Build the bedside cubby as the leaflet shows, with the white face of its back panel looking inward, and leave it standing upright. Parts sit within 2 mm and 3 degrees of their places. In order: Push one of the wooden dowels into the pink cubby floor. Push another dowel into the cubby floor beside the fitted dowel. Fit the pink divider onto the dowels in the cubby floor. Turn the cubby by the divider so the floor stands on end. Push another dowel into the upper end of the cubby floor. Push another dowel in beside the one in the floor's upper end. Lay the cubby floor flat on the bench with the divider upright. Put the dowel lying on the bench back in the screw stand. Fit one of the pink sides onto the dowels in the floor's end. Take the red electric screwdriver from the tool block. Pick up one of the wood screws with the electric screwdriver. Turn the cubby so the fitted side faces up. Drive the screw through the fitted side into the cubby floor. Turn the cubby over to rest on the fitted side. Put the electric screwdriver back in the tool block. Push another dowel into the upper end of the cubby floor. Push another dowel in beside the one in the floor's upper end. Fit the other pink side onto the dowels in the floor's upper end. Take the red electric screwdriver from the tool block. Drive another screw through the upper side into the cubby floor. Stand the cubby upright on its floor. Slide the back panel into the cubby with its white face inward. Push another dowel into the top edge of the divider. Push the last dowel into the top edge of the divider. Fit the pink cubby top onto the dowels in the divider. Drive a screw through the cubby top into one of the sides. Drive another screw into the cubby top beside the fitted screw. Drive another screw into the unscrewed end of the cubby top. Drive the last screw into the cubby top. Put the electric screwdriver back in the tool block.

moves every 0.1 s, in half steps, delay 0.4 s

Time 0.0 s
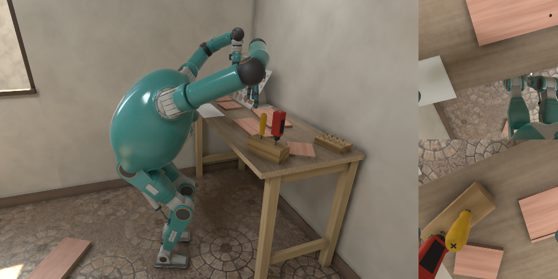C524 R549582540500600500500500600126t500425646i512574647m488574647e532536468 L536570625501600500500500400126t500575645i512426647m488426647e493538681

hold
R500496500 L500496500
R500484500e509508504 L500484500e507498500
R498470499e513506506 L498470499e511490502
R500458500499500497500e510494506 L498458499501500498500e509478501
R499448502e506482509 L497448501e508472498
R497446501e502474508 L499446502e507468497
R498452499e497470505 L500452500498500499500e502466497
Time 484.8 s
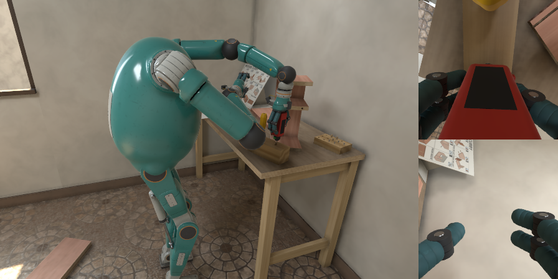C524 R543568574542492590496400493044t500469646i512530647m488529647e533587449 L573604511497600500579503561035t500526644i512474646m488474646e523527562

hold
hold
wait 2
L502496500
hold
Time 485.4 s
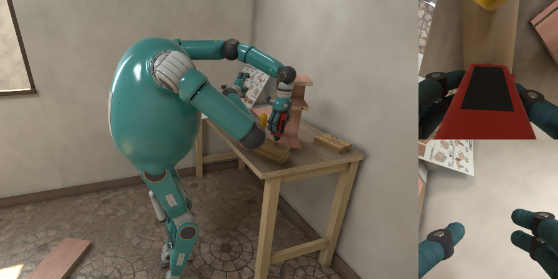C524 R543567574542492590496400493044t500469646i512530647m488529647e533587449 L574604511497600499579503561035t500525644i512474646m488474646e523527561

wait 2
R492500475500488500500 L502464500
R482498448500476500500 L502430500
R479496430500470500500 L504412499
R475498428502468500500 L502416500
R476496434502472500500 L502428500
R479496445500476500500 L500448500
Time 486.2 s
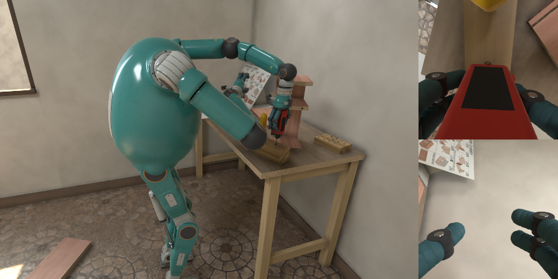C524 R541567569534492594496400493044t500469646i512530647m488529647e534584441 L574597511497600499579503561035t500525644i512474646m488474646e523523562

R484496459498482500500 L500472500
R487496470500488500500
R494498484
hold
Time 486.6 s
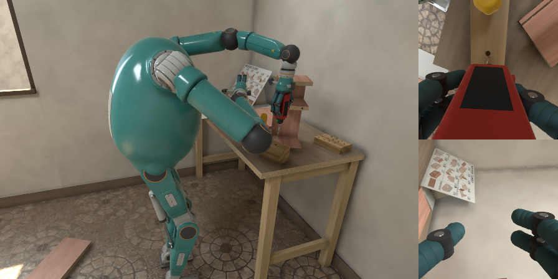C524 R535566554512492599498400492044t500469646i512530647m488529647e532577422 L574581511497600500579502561035t500525644i512474646m488474646e522515562

R498500500
hold
R500500500
hold
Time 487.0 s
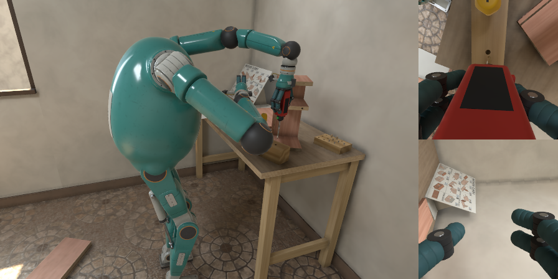C524 R534566551508492599499400492044t500469646i512530647m488529647e530575418 L574581511497600500579503561035t500525644i512474646m488474646e522514562

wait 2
L499500498
hold
L500498500
hold
B500501498
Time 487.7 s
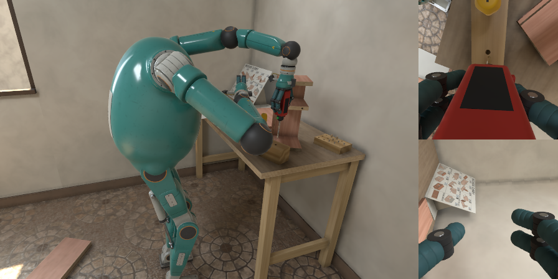C524 R534566550508492599499400492044t500469646i512530647m488529647e530575418 L574581511497600500579502561035t500525644i512474646m488474646e522514562

B501503492
B501505482
B502507473
B503509464
B503512456
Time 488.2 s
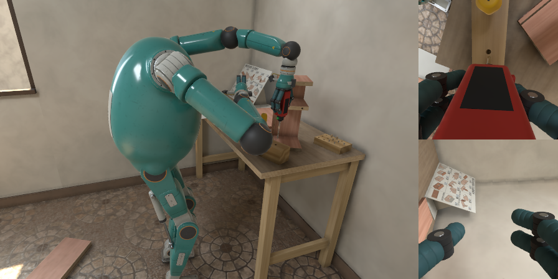C524 R534566550509492599499400492044t500469646i512530647m488529647e529575417 L574581510497600500580502560035t500525644i512474646m488474646e522514562

B504514448
B505516441
B506518435
B506519430
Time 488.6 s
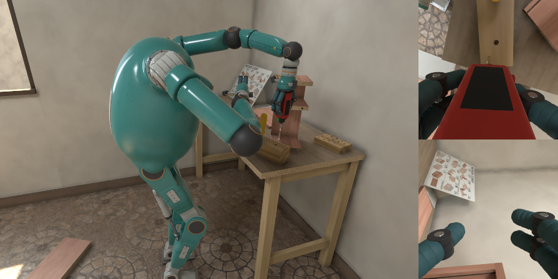C524 R538566545520492598498400492044t500469646i512530647m488529647e519575414 L573581501497600500586502551035t500525644i512474646m488474646e527514558

B506519426
B506520423
B507521421
B507522420
